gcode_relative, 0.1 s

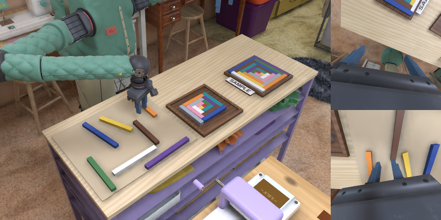R 672 -363 89, 1 0 -100, 11 -99 0, 29. L 629 302 291, 0 0 -100, 0 -100 0, 110. Camera 1384 -1063 983, -47 57 -67, 77 64 0

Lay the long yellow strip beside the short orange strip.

T1 G91 G1 X-16.7 Y-20.1 Z-0.6 A0.0 B0.0 C1.8 S29.2
T2 G91 G1 X-0.5 Y-0.4 Z0.4 A0.1 B0.0 C0.1 S110.0
